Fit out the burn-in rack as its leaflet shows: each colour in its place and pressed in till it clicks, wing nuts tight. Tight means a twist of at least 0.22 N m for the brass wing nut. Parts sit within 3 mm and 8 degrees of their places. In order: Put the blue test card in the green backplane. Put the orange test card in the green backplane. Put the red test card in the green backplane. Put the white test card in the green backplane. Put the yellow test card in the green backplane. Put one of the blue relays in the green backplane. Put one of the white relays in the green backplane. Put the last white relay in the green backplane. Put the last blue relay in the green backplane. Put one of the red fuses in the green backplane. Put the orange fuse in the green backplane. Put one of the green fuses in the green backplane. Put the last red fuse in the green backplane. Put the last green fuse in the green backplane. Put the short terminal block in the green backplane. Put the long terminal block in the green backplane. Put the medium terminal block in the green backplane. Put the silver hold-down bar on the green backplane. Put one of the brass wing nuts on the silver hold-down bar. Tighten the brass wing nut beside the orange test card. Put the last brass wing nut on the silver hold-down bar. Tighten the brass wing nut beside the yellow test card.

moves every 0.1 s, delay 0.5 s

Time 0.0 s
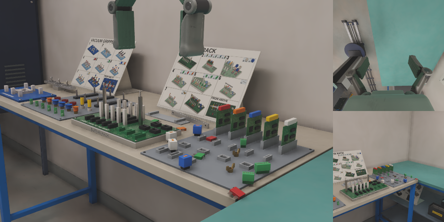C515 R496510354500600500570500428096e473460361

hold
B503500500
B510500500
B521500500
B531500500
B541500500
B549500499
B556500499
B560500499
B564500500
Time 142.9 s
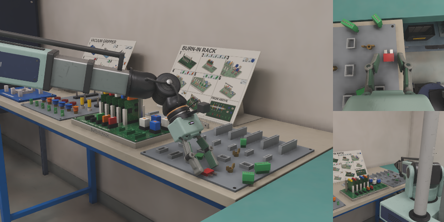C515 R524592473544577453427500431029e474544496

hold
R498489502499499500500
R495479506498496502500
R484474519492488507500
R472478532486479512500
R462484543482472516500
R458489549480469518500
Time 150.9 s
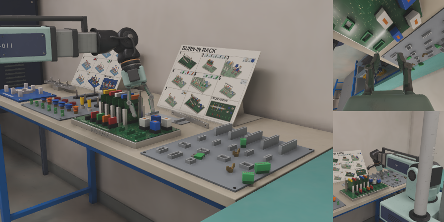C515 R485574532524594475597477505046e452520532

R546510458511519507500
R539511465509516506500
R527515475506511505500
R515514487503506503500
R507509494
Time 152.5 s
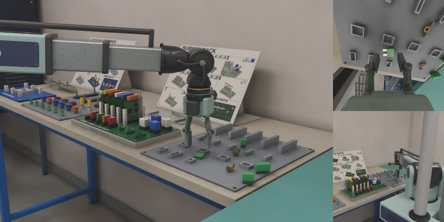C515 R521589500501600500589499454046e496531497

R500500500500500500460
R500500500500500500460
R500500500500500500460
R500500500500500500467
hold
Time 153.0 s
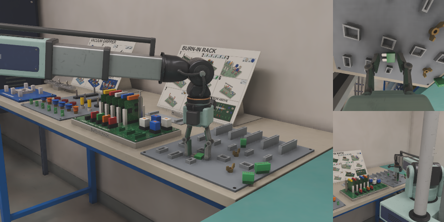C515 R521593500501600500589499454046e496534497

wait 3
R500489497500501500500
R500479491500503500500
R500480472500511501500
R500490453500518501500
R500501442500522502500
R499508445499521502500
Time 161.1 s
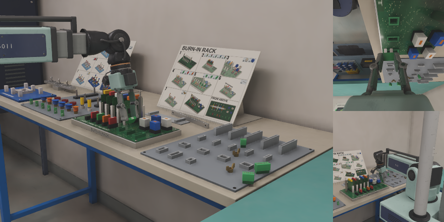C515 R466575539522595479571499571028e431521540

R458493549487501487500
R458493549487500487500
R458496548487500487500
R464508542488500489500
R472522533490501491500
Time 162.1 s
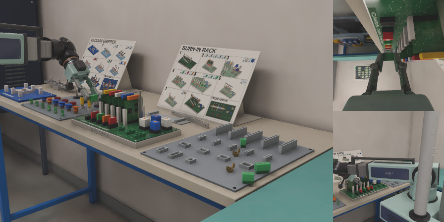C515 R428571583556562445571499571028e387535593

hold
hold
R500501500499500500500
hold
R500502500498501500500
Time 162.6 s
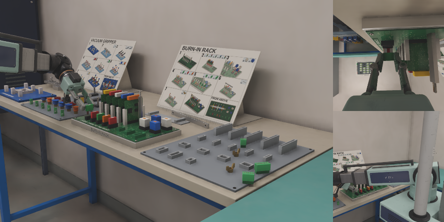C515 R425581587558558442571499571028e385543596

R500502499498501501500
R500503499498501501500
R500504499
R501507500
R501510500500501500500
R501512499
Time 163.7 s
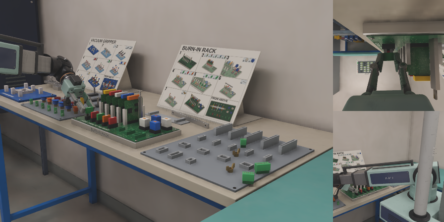C515 R426583586557556440572502569028e386546597

R500500500
hold
R500499500
hold
hold
R499500501500500500510
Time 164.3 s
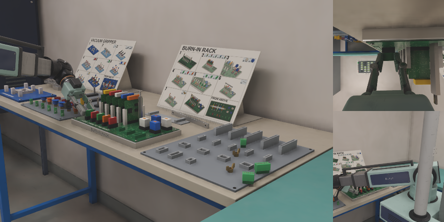C515 R426585586557556440572501569028e386548597

R499500501500500500507
hold
hold
hold
hold
R500494499
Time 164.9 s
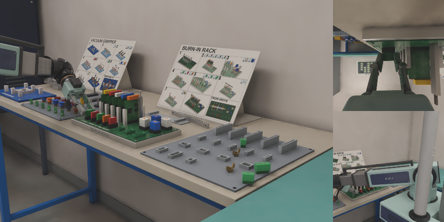C515 R426585586557557440572501569028e386547597

R500483499
R501468499
R502455499
R508446496502501500500
R517443491504502500500
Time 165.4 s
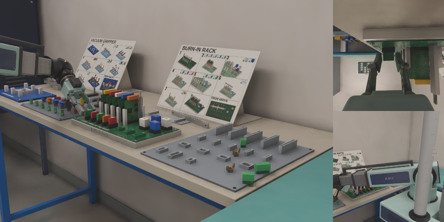C515 R425585586556557440572502569035e386547597

R531450485508504501500
R544464478511505501500
R554479473513506501500
R558491470514507501500
R560498470514508502500
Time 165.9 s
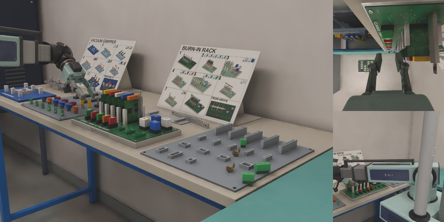C515 R428565585556559441573500569035e388529595

R560500470515508502500
R561501470515508502500
R560501470514509503500
R560501470514509503500
R560501471514509503500
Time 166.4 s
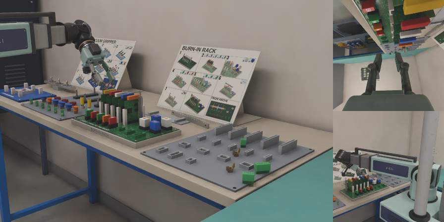C515 R451555573548571449580490560035e411515581

R560501470514509503500
R560501470513510504500
R560501470513510504500
R560501471512510505500
R560501470512511505500
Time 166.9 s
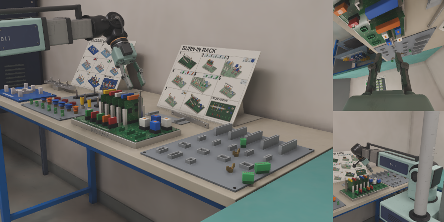C515 R478556560537584460588482544035e439510565

R560501470512511505500
R560501470512511505500
R559500470512511506500
R560500471511511506500
R560500471511511506500
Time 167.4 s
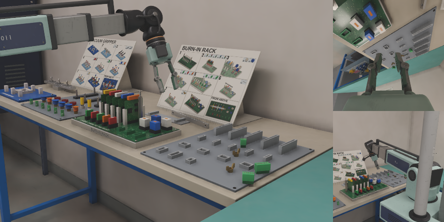C515 R506556546525593473595482526035e470505549

R558504471510511507500
R555509472509511507500
R550519475508510506500
R541530479507508505500
R530539485505505504500
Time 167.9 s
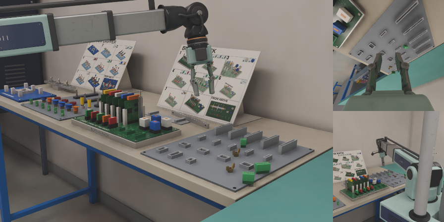C515 R533556533512598488599488506035e503503532

R519545491503503502500
R510544495501502501500
R503538498
R501526499
R500514500
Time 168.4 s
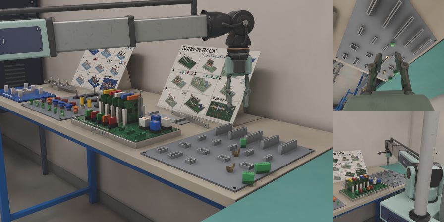C515 R554566522502600499600498491035e529510517

hold
hold
hold
R500509500
R500518500501500499500
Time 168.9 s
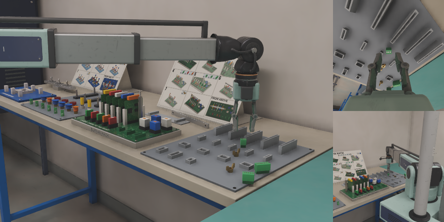C515 R557581521501600500599499489035e532524516

R500524499
R500522499
R500513500
hold
hold
R500500500500500500465
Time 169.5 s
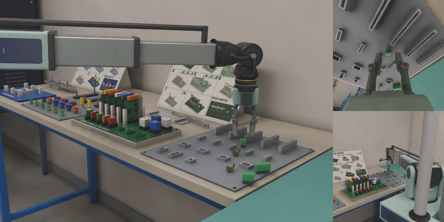C515 R557587521501600501599499489035e532528515

hold
hold
hold
hold
hold
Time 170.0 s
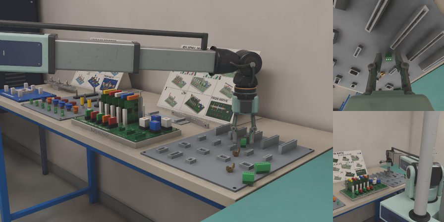C515 R557590521502600501599498489035e532531515

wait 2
R498490500
R494479502500504500500
R478474506500514500500
R462476512500525501500
R447482516500535501500
R441487517501540501500
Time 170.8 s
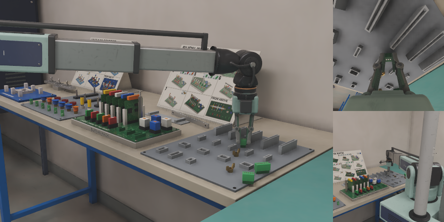C515 R557590521502600501599499489016e531531515

R438490518501542500500
R438491519501542500500
R438491519501542501500
R438492519501542501500
R438492519501542501500
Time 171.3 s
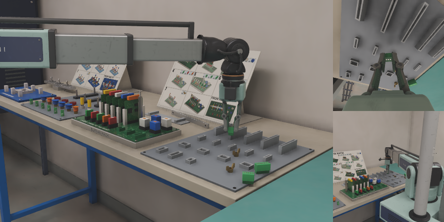C515 R543580525501600500590499457016e515522520

R437492519501542501500
R437491519501542501500
R438491518501542501500
R438491518501543501500
R438492519501543501500
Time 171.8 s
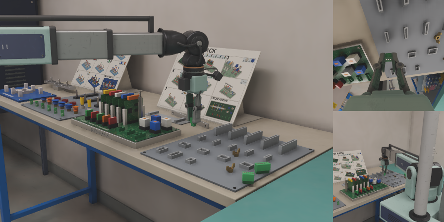C515 R514576534502600501545500411016e487519526

R438493519501542501500
R440496518501541501500
R449508515501535501500
R460522512500528501500
R476530507500517501500
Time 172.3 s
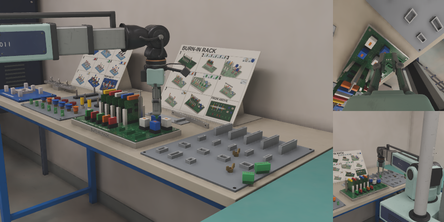C515 R486572542502600501480501402016e459515532

R489529504
R497518501
R500508500
hold
hold
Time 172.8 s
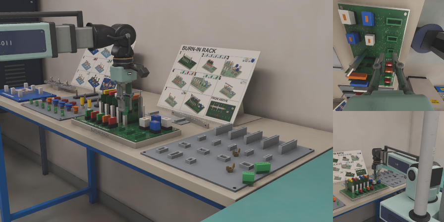C515 R462575549501600500432501427016e440520536

R501501500500501500500
R501502500500502500500
R501502500500503501500
R501502500
R501503500501502501500
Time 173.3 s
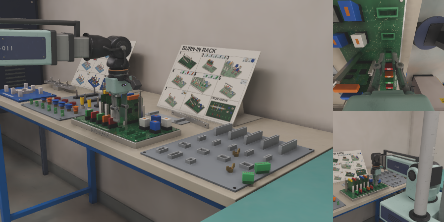C515 R461581550501600501429501430016e439523536

R501505499
R500508499
R500511500500501500500
R500512500
R500514501
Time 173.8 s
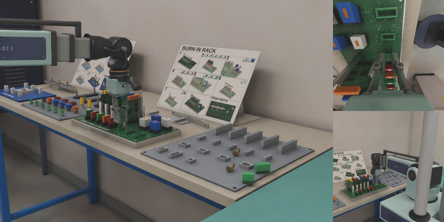C515 R461582550500600501427501432016e440524536

hold
hold
hold
R500504501
R500499501
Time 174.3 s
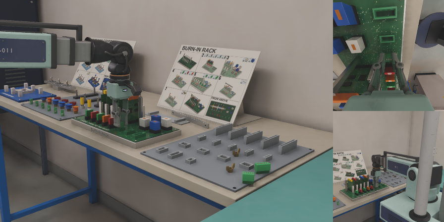C515 R461585549500600501426501433016e440527536

R500498501
hold
hold
R500498501500500500510
R500498501500500500507
hold
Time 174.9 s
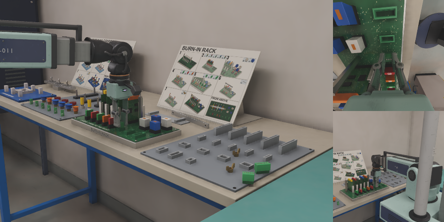C515 R461585549500600501426501433016e440527536

R500499500
R500498500
R500489500
R503479498500499500500
R515474488500495500500
R529476477500491500500
R543487467500487500500
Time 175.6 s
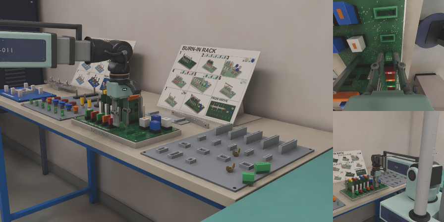C515 R461585550500600501426501433023e440526536

R550497462500485500510
R553503459500484500500
R553504459500484500500
R553504459499484499500
R553505459499483499500
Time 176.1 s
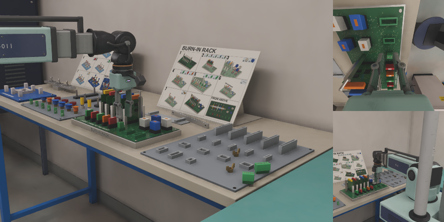C515 R468576544500600501431501428023e448519530

R553505458499483499500
R553505458500483499500
R553504458500484499500
R553504459499484500500
R554504459499484500500
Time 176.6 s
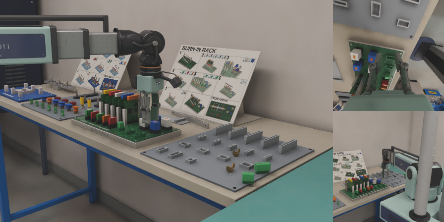C515 R492577526499600501451501413033e470520516

R554504459499483499500
R553504459500483499500
R553504459500483499500
R553504459499484500500
R553504459499484500500
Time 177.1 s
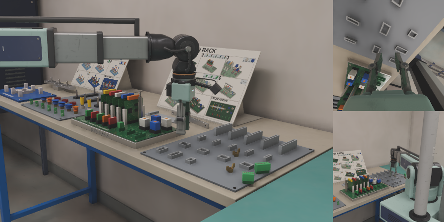C515 R516579507499600501476501403033e494522501

R552504460499484499500
R549504462500485499500
R540504468500488499500
R530503477500491500500
R516502487
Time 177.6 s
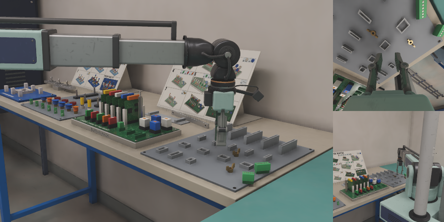C515 R540581488499600501502501400033e518523485

R507500495
R501500499
hold
hold
R500509499500499499500
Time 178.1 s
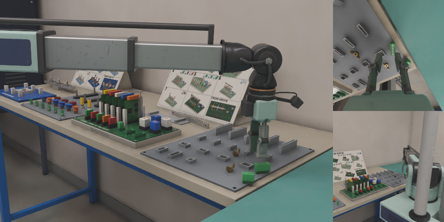C515 R559582474500600501522501402033e535525474

R501518499499499499500
R501523499
R501521500
R500513500
hold
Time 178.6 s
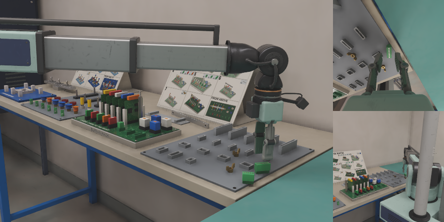C515 R560583473500600501523501403033e535525473

hold
R500500500500500500467
hold
hold
hold
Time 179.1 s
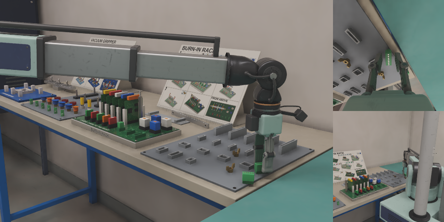C515 R560591473501600500523500403033e535532474

hold
hold
hold
hold
R498489501500501500500
R494478504500505500500
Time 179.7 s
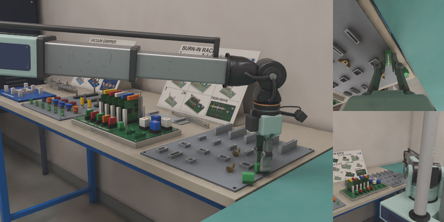C515 R560591473501600500523500403014e535532474

R479475515500519500500
R464481527500533500500
R451488536500543500500
R446494539501548500500
R444497540501550500500
R444498540501551500500
R444497540501551500500
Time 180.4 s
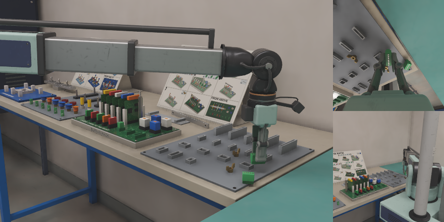C515 R554583477501600500503500400014e528525478

R445497540501551501500
R445497540501551501500
R445498540500551501500
R444497540500551500500
R444497540501551500500
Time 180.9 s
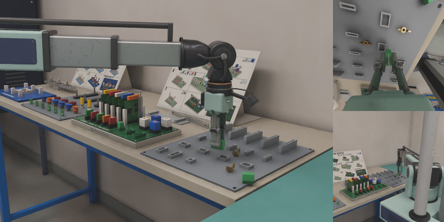C515 R529581495501600500432501426014e503524493

R444497540501551500500
R445498540501550501500
R446498539501549501500
R450499537500546501500
R461504528500536500500
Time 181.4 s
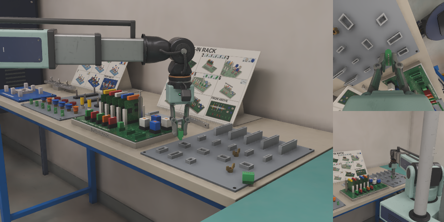C515 R503580514501600499400501497014e478522509

R475511518500524500500
R489510508501512500500
R496506503
hold
hold
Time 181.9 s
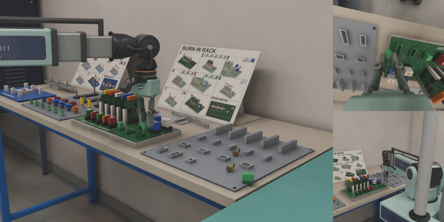C515 R480580531500600499423501564014e457522522

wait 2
R500502499
R501503499500499501500
R501503499
R501503499
R500505499
R500508500
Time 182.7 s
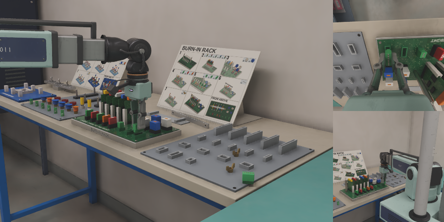C515 R477582533500600500430500572014e454524523

R500511500
R500512500
R500512500
R500510500
hold
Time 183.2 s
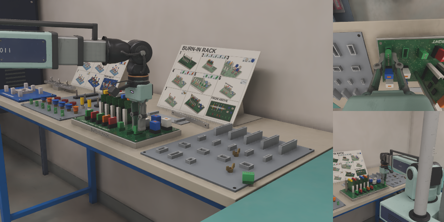C515 R477584532499600500430499571014e455526523

hold
R500504500
R500499500
R500497500
hold
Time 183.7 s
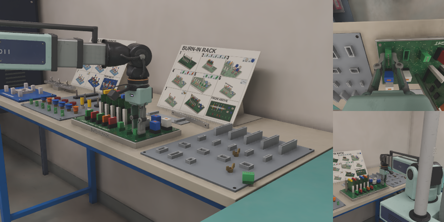C515 R477586532500600500430500571014e455528523

hold
R500497500501500500510
R500497500501500500507
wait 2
R500499500
R500489500
